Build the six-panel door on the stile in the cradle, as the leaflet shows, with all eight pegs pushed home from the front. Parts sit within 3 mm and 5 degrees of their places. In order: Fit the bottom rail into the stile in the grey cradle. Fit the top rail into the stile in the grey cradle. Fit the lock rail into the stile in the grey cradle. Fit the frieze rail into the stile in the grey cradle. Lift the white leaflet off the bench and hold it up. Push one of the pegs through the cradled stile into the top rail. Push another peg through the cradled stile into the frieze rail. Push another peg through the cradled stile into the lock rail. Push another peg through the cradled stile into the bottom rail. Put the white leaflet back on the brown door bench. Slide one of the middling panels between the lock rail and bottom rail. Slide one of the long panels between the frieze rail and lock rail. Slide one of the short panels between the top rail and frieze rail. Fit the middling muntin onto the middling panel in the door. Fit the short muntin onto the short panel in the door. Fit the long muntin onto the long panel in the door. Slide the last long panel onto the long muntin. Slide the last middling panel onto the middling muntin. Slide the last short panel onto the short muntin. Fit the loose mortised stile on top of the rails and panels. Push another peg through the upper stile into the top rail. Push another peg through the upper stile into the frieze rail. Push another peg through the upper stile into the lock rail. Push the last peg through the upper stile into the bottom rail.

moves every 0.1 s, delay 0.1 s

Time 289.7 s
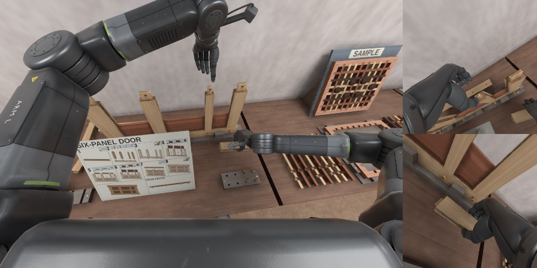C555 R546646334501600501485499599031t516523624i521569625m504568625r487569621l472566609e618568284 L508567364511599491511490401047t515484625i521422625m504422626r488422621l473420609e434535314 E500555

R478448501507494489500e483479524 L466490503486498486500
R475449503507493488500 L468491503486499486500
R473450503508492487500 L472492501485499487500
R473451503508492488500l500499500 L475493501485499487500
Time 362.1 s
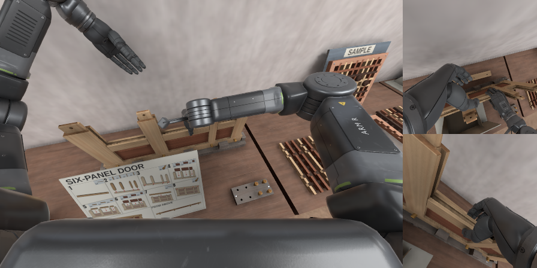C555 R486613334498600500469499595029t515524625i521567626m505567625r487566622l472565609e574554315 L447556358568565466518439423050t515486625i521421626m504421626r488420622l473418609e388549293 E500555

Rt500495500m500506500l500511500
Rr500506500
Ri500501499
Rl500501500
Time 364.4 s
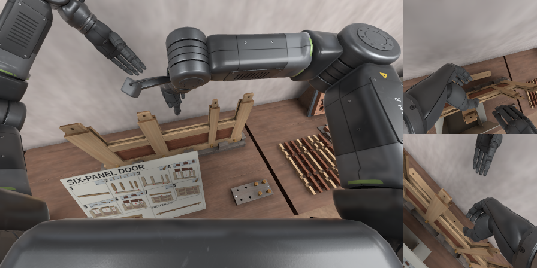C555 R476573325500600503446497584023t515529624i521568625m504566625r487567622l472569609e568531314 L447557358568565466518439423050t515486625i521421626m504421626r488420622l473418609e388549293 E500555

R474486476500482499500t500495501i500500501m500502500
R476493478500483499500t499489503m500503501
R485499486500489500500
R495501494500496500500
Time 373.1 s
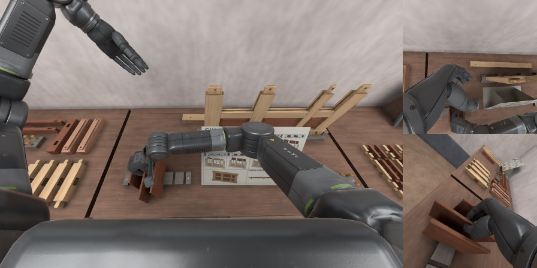C555 R441637295499600500400500497006t515536624i521556625m504557625r488555622l472554609e543588305 L449557358568565466518439423050t515486625i521421626m504421626r488420622l473418609e389549294 E500555

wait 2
R501496499
R501492499
R501487499
R501484499m500495497r501495498l500499500
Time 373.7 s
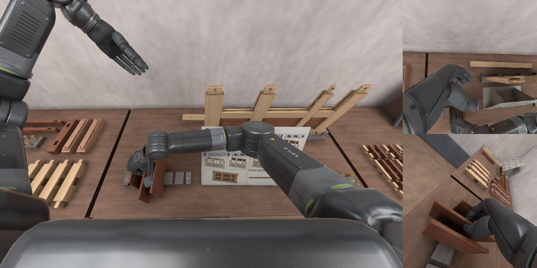C555 R441635294500600500400500497004t515537624i521555625m505556625r487555622l473553609e543588306 L449557358568565466518439423050t515486625i521421626m504421626r488420622l473418609e389549294 E500555

R501481500 L502500499500500501500
R501480500
R500477499
R500475499 L501500499
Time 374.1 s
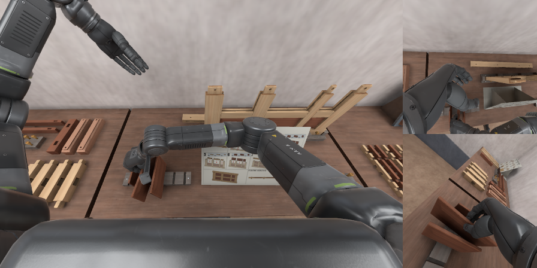C555 R441628295500600500400500497004t516537624i521556626m504555624r488553621l473552609e543584307 L449557358568565465519439423050t515486625i521421626m504421626r488420622l473418609e389549294 E500555

R501471499
R501468499e498475510
R501463499e498460514
R501458499e498452514
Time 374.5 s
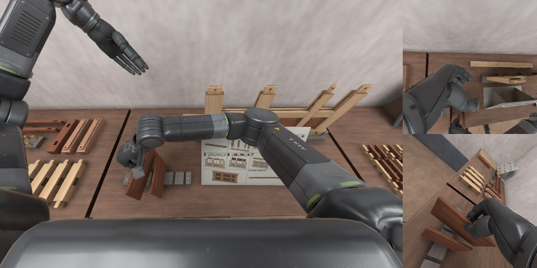C555 R441615294499600500400499497004t516537624i521556626m504555624r488553621l473552609e542578310 L449557358568565465519439423050t515486625i521421626m504421626r488420622l473418609e389549294 E500555

R503453500t499518493i500489495m500497499r500499500e500447512
R506450501500501499500e504438510
R517451506502505495500e507434506 Le500501500
R529455512505510490500i499489496r501496498e510445502
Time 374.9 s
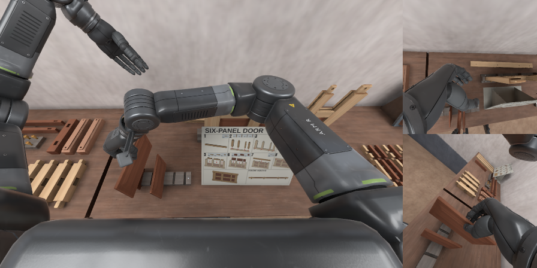C555 R442596295500600501400500499004t516537624i522556625m504555625r487554622l473552609e542556315 L449557358568565465519439423050t515486625i521421626m504421626r488420622l473418609e389549294 E500555

R538464515507513488500e515462500
R544469517508514489500e522468499
R547473519508513490500r500497499e528469498
R548476521507513491500e530471496
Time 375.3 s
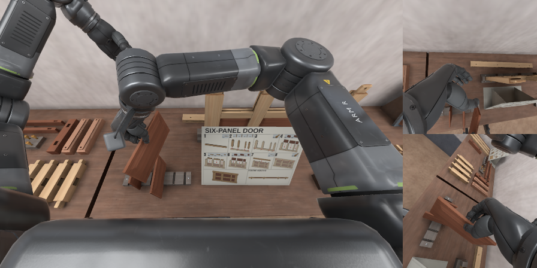C555 R458581302516598509403514517004t516537624i522556625m504555625r488553621l473552609e548538316 L449557358568565465519439423050t515486625i521421626m504421626r488420622l473418609e389549294 E500555

R549478521507513493500
R550479521508513494500
R551480520507513495500
R550481520507513496500
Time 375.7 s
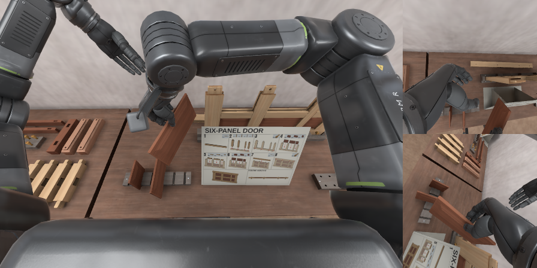C555 R476573310526595515408520534004t516537624i522556625m504555625r487553622l473552609e562527314 L449557358568565465519439423050t515486625i521421626m504421626r488420622l473418609e389549294 E500555

R551481521507513497500
R551482521507513498500
R552482521506513499500e543491483
R552483521505513500500e543494481
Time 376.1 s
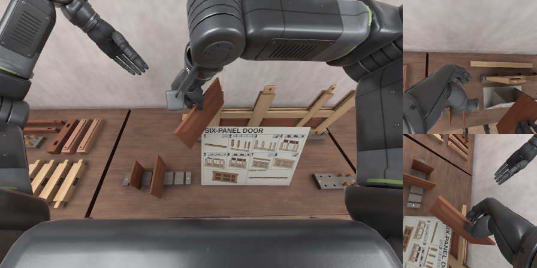C555 R499565320533593518418518554004t516537624i522556625m504555625r487553622l473552609e579523309 L449557358568565465519439423050t515486625i521421626m504421626r488420622l473418609e389549294 E500555

R552483521505513501500e543498479
R551484520505512502500e541503478
R551483520504513503500e540504476
R552483521504513504500e538507475
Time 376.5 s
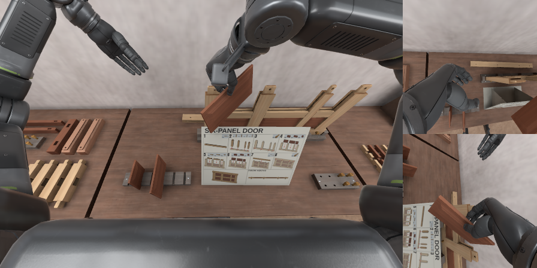C555 R520558330534592518429512569004t516537624i522556625m504555625r487553622l473552609e597522301 L449557358568565465519439423050t515486625i521421626m504421626r488420622l473418609e389549294 E500555

R553483521503513505500e536507473
R552484521503513505500
R553483521502513506500
R552484521501513507500
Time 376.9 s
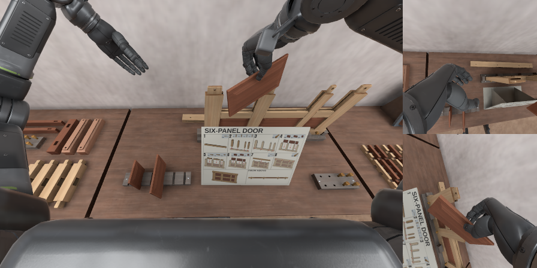C555 R541551339530594516442504582004t516537624i522556625m504555625r487553622l473552609e612526290 L449557358568565466519439423050t515486625i521421626m504421626r488420622l473418609e389549294 E500555

R553485521501514508500
R553485521500514508500
R553485520499513508500
R553485521499513509500t498517493r501496498e512503483
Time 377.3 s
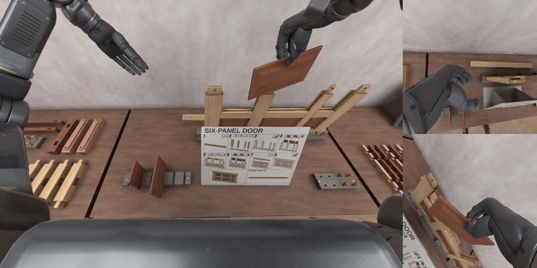C555 R560546347522597512457499590004t516537624i522556625m504555625r487553622l473552609e621530281 L449557358568565466519439423050t515486625i521421626m504421626r488420622l473418609e389549294 E500555

R553487521498514510500
R553488521497514511500
R554490521496514511500
R551495520497512510500
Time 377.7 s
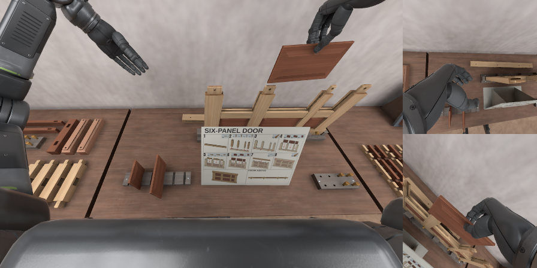C555 R582541356509599505475498597004t516537624i522556625m504555625r488553621l473552609e625532276 L449557358568565466519439423050t515486625i521421626m504421626r488420622l473418609e389549294 E500555

R538511514498508506500
R522526508
R508523502
hold
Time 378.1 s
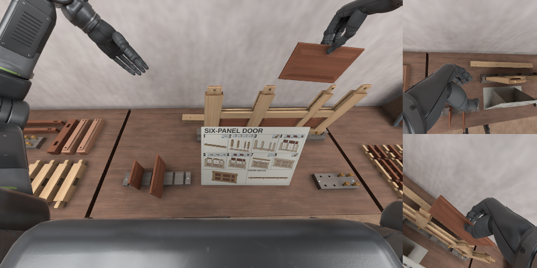C555 R598546363500600500487500599004t516537624i522556625m504555625r488553621l473552609e626535275 L449557358568565465519439423050t515486625i521421626m504421626r488420622l473418609e389549294 E500555

hold
R499499499
hold
hold
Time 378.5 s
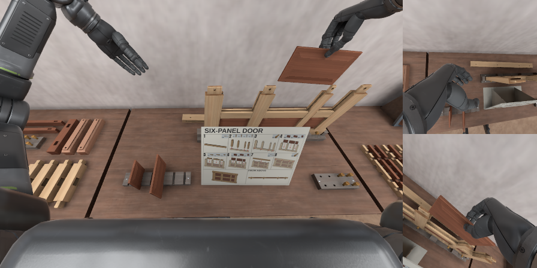C555 R598547363500600501487499599004t516537624i522556625m504555625r488553621l473552609e627536274 L449557358568565465519439423050t515486625i521421626m504421626r488420622l473418609e389549294 E500555

hold
hold
hold
R498499498
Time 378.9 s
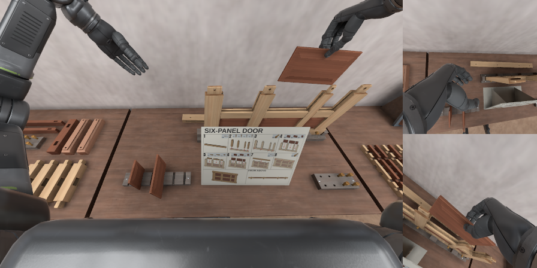C555 R598547363500600501487499599004t516537624i522556625m504555625r488553621l473552609e627536274 L449557358568565465519439423050t515486625i521421626m504421626r488420622l473418609e389549294 E500555

hold
hold
hold
R498503498502499496500
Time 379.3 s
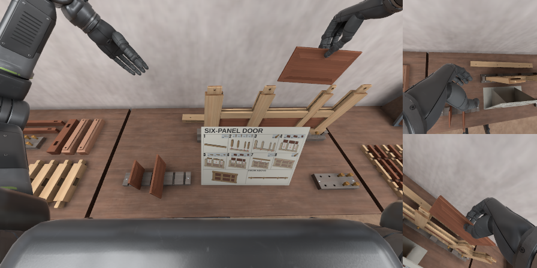C555 R598547363500600501487500599004t516537624i522556625m504555625r488553621l473552609e627536274 L449557358568565465519439423050t515486625i521421626m504421626r488420622l473418609e389549294 E500555

R497507496504498493500
R498512496503499494500e505503491
R499515497e504503493
R500517499e503504495
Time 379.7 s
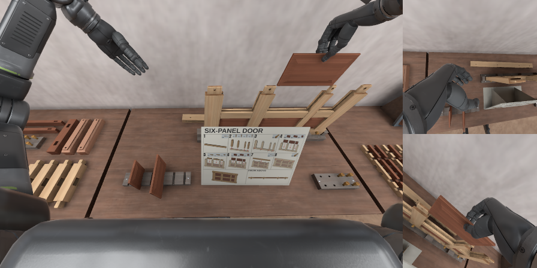C555 R597551362507600504485497599004t516537624i522556625m504555625r488553621l473552609e628537272 L449557358568565465519439423050t515486625i521421626m504421626r488420622l473418609e389549294 E500555

R500517499
R500510499
R499503499
hold
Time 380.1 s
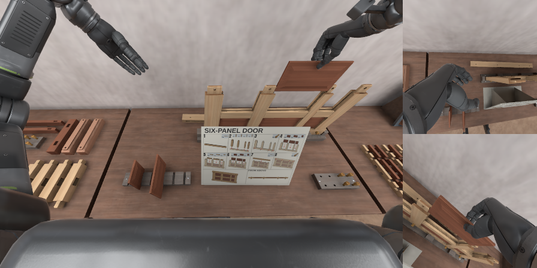C555 R597556362507600504486497599004t516537624i522556625m504555625r488553621l473552609e629538271 L449557358568565465519439423050t515486625i521421626m504421626r488420622l473418609e389549294 E500555

Rt497517494i499488495r500497499
hold
hold
hold
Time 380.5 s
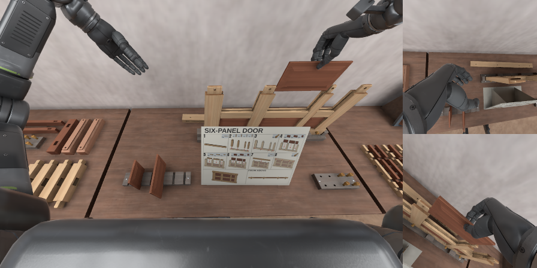C555 R597556362507600504486497599004t516536624i522556625m504555625r487553621l473552609e629539271 L449557358568565465519439423050t515486625i521421626m504421626r488420622l473418609e389549294 E500555

R501500499501500501500
R502502499501501502500
R502505499
R501506499
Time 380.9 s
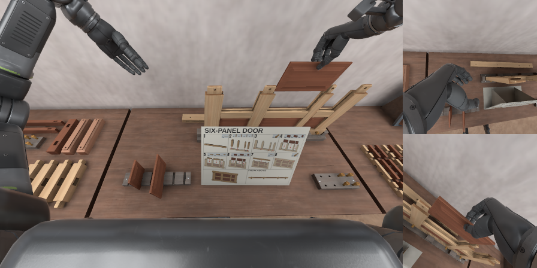C555 R598557362505600505486496599004t515536624i522556625m504555625r487553621l473552609e629539270 L449557358568565465519439423050t515486625i521421626m504421626r488420622l473418609e389549294 E500555

hold
R500502499
R499501499500500499500
R499502499500500498500
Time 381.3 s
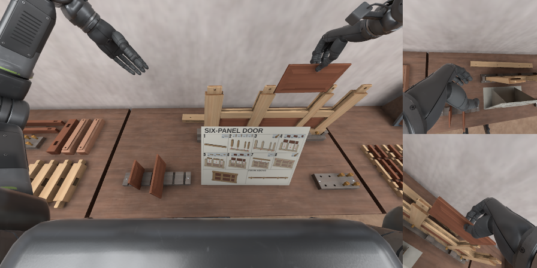C555 R598559362506600505486496599004t515536624i522556625m504555625r487553621l473552609e630540269 L449557358568565465519439423050t515486625i521421626m504421626r488420622l473418609e389549294 E500555

R498503499
R497503499500500499500
R498505499500500499500
R498506499
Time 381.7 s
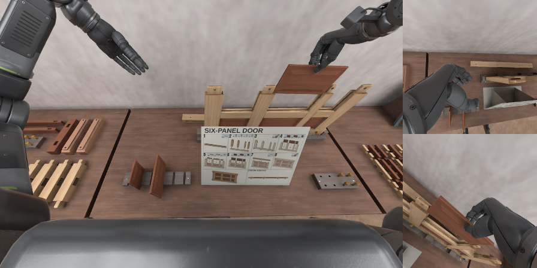C555 R598560362507600505486496599004t515536624i522555625m504555625r487553622l473552609e630540270 L449557358568565465519439423050t515486625i521421626m504421626r488420622l473418609e389549294 E500555

hold
hold
Rt500518493i498490496m500498499r501495498
hold
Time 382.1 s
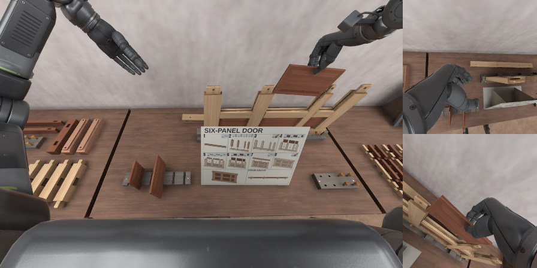C555 R598561362508600505487496599004t514536624i522555625m504555625r487553622l473552609e629540270 L449557358568565466519439423050t515486625i521421626m504421626r488420622l473418609e389549294 E500555

hold
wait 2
R498493499t502518493i500489496
R498485499
R498480499
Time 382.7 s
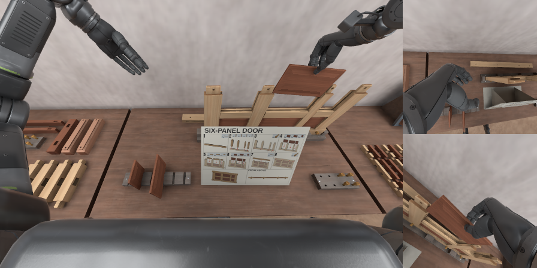C555 R598561362508600505486496599004t514536624i521556625m504555625r488553622l473552609e629540270 L449557358568565465519439423050t515486625i521421626m504421626r488420622l473418609e389549294 E500555

R499481499
R498489498501501497500
R495498498502501494500
R493504498501501492500
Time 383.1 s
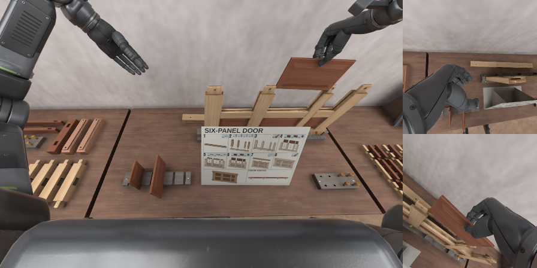C555 R597554362509599505487496599004t515536624i521556625m504555625r488552621l473552609e628538271 L449557358568565465519439423050t515486625i521421626m504421626r488420622l473418609e389549294 E500555

R494504498501501492500
R496502499
R499500499501500498500
hold
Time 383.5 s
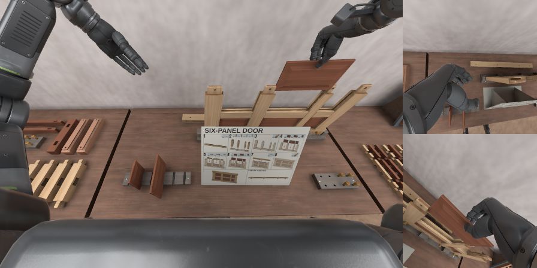C555 R596556362519598507488496599004t515536624i521556625m504555625r488552621l473552609e628538272 L449557358568565465519439423050t515486625i521421626m504421626r488420622l473418609e389549294 E500555

hold
hold
hold
hold
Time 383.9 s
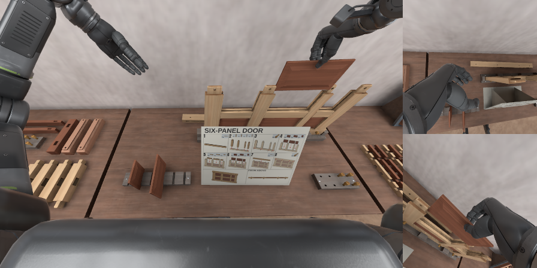C555 R596556362519598507487495599004t515536624i521556625m504555625r488552621l473552609e628538272 L449557358568565465519439423050t515486625i521421626m504421626r488420622l473418609e389549294 E500555

hold
hold
R500500498
hold
hold
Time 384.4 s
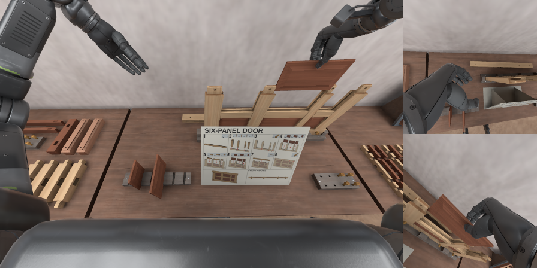C555 R596556362519598507487495599004t515536624i521556625m504555625r488552621l473552609e628538272 L449557358568565465519439423050t515486625i521421626m504421626r488420622l473418609e389549294 E500555

R499500499
hold
hold
R501501499500498501500
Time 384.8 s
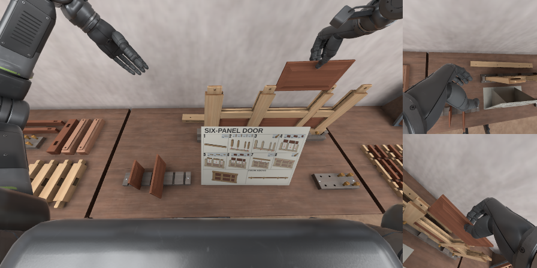C555 R596556362519598507487495599004t515536624i521556625m504555625r488552621l473552609e628538272 L449557358568565465519439423050t515486625i521421626m504421626r488420622l473418609e389549294 E500555

R502503500500495502500t502518493i499488495r500497498
R502506500
R500507499
hold
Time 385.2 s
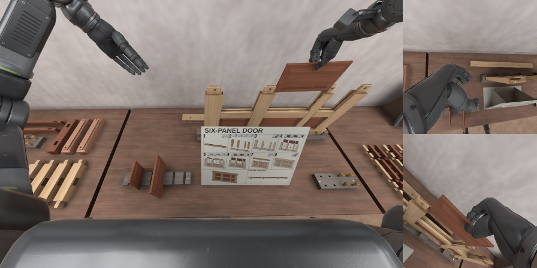C555 R596558362517598508483495598004t515536624i521556625m504555625r487552621l473552609e629539271 L449557358568565465519439423050t515486625i521421626m504421626r488420622l473418609e389549294 E500555

R498502499
R499501499500500501500
R500502499500500502500
R502502499500500502500
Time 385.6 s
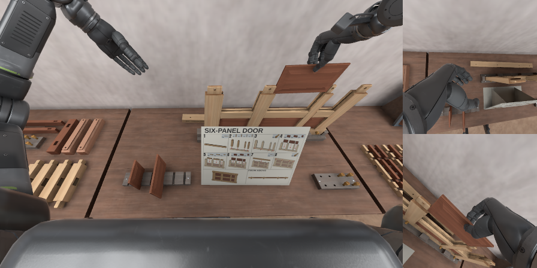C555 R596559362516598508483495598004t515536624i521556625m504555625r487552621l473552609e629540271 L449557358568565465519439423050t515486625i521421626m504421626r488420622l473418609e389549294 E500555

R502503499500500502500m500498500r501498499
R501504498
R500505498
R500504499
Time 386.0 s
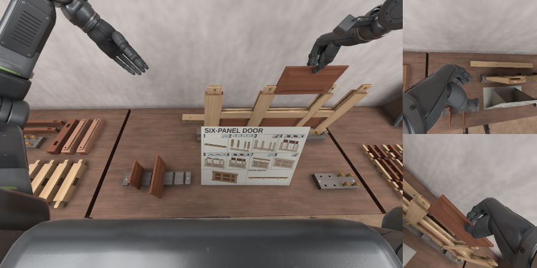C555 R597561362514599508483495598004t515536624i521556625m504555625r488552621l473552609e629540270 L449557358568565465519439423050t515486625i521421626m504421626r488420622l473418609e389549294 E500555

hold
hold
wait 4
R500518498
R500538498e505507490
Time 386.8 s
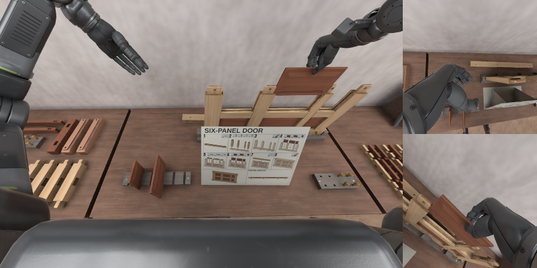C555 R597562362514599508483495598004t515537624i521556625m504555625r488552621l473552609e630541270 L449557358568565465519439423050t515486625i521421626m504421626r488420622l473418609e389549294 E500555

R500550498m500498499r500499499
R500546498
R499535498
R499520499
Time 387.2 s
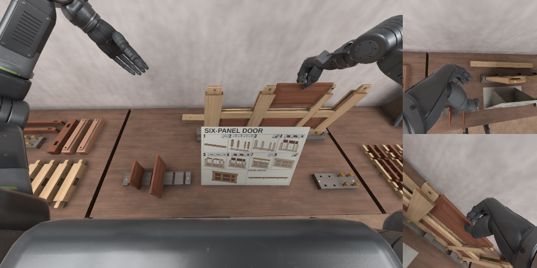C555 R597579362514599507483495598004t515537624i521556625m504555625r488553621l473552609e631545266 L449557358568565465519439423050t515486625i521421626m504421626r488420622l473418609e389549294 E500555

R499509499
R499506499
R500503499
hold
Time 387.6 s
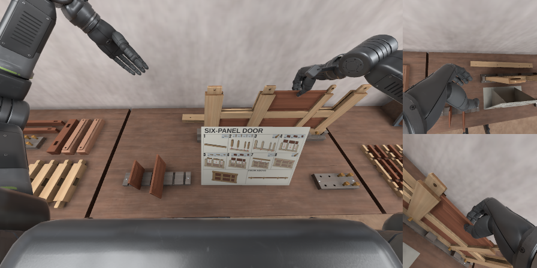C555 R597585362514599508483495598004t515537624i521556625m504555625r488553621l473552609e632547265 L449557358568565465519439423050t515486625i521421626m504421626r488420622l473418609e389549294 E500555

hold
hold
hold
Rm500497498r500499500
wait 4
R499499499
hold
hold
Rt501509497i500494497m500499499
Rt501500500i500499500m500499500r500499500
Rt500499500i500501500m500501500r500501500l500501500
R499500499t500499500i500501500m500502500r500502500l500502500
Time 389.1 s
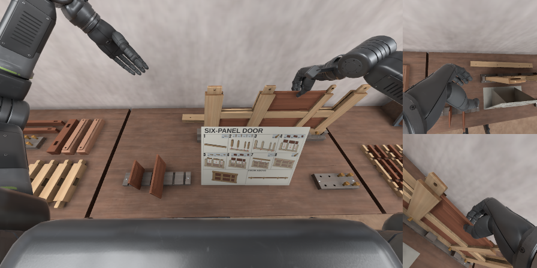C555 R597586362514599508483495598006t516535624i521557626m504555625r488553621l473552609e632547266 L449557358568565465519439423050t515486625i521421626m504421626r488420622l473418609e389549294 E500555

Rt500499500i500502500m500503500r500503500l500503500
Rt500498500i500503500m500503500r500504500l500504500
Rt499492500i500508500m500509500r500510500l499511500
Ri500508500m500509500r500510500l500512500
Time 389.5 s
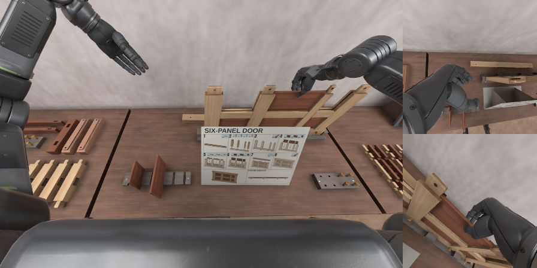C555 R597586362514599508483495598012t516533624i521560625m504559625r488557621l473557609e632547266 L449557358568565466519439423050t515486625i521421626m504421626r488420622l473418609e389549294 E500555

Rr500509501
Rt500498500l500506500
hold
hold
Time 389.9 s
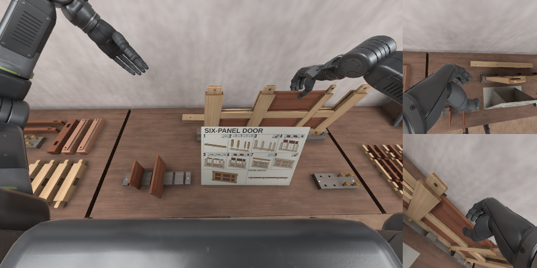C555 R597586362514599508483495598026t515527624i521567625m504567625r488567622l473568609e632547266 L449557358568565465519439423050t515486625i521421626m504421626r488420622l473418609e389549294 E500555

hold
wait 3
R500486499
R499472499t500498500i500502500m500502500r500502500l500502500
R495459497
